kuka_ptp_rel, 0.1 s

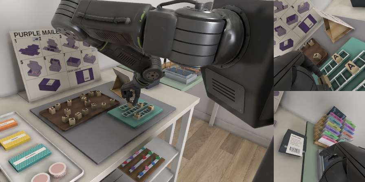R joints 107 43 -107 111 63 -68 76, 553 -135 1050, 0 0 -100, 100 0 0, 81, tips 13 -10 103, 18 89 104, 3 90 105, -11 90 102, -24 88 86. L joints 93 41 -129 128 36 -81 129, 425 175 872, -2 -2 -100, -90 -44 3, 7, tips 13 -25 104, 13 -53 105, 5 -37 53, -8 -35 47, -18 -35 43. Torso joints 750. Base. Camera -247 459 1275, 82 -37 -43, -37 -92 9

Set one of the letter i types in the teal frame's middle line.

L: PTP_REL {A1 1.29, A2 -1.10, A3 -1.56, A4 0.10, A5 0.48, A6 0.84, A7 1.37}
L: GRIP(0.0)
